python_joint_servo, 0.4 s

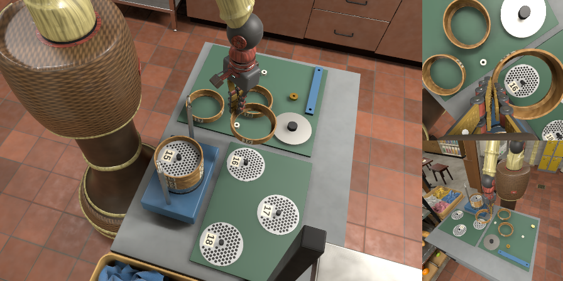R joints 29 31 19 107 2 23 -62, 490 -245 169, 1 1 -100, 52 -85 0, 2. Torso joints 427. Base. Camera 329 -854 959, 7 54 -84, 99 -14 0
arm.servo_j([0.500, 0.544, 0.323, 1.870, 0.035, 0.396, -1.077])
arm.gripper.move(0.002)
torso.move(0.427)
base.move(0.000, 0.000, 0.000)

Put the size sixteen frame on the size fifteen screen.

arm.servo_j([0.700, 0.549, 0.288, 1.797, 0.008, 0.499, -1.253])
arm.gripper.move(0.000)
